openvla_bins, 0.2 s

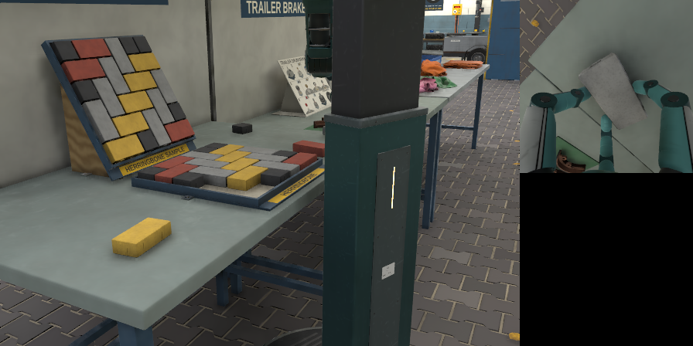R 295 -165 1794, 2 96 29, -99 -2 13, 63, tips 0 -34 150, 45 26 153, -29 17 150. Base. Camera 414, -2 -96 -29

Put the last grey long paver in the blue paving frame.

111 119 119 128 112 123 84 128 128 128 128 128 128 128 128 128 128 128 128
